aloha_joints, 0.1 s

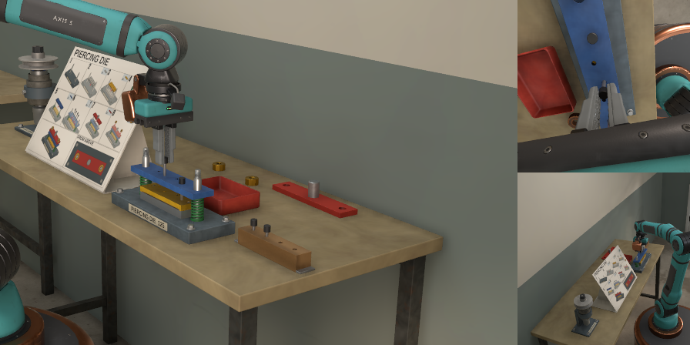R joints 54 -18 122 1 75 -136, 304 -328 126, 1 0 -100, -99 14 -2, 12. Base. Camera -795 -1626 590, 70 66 -28, 69 -72 3
[0.939, -0.309, 2.127, 0.012, 1.312, -2.371, 0.11, 0.000, 0.000, 0.000]

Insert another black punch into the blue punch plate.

[0.940, -0.302, 2.160, 0.013, 1.271, -2.373, 0.00, 0.000, 0.000, 0.000]
